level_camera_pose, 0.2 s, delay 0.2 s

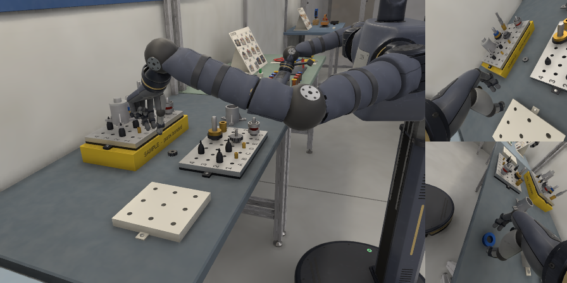R 291 466 1485, 0 100 0, -61 0 -79, 48, tips 15 15 124, 24 78 125, 6 79 125, -10 40 66, -21 39 59. L -164 312 825, 0 100 0, 61 0 -80, 31, tips 15 -23 124, 24 -69 125, 6 -70 125, -10 -40 66, -22 -39 59. Base. Camera 504, -2 40 92, 100 4 0
R573617621500600500439500421048t500500500i500500500m500500500r500500500l500500500 L459578456500600500561500420031t500500500i500500500m500500500r500500500l500500500 B500500500

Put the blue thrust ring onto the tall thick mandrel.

R573619622500600500439500421049i500499500l501500500 Lr500500499
